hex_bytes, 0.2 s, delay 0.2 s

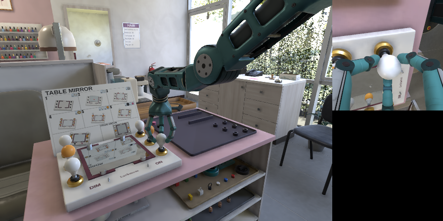R -27 334 681, -1 97 -26, -2 -26 -97, 37, tips 0 -24 152, 25 14 152, -24 14 152. Base. Camera 427, -1 30 95, 100 2 0

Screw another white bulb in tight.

8078038047FA692D35DA78008207ED7EC7F37ED8147F37F3800800800
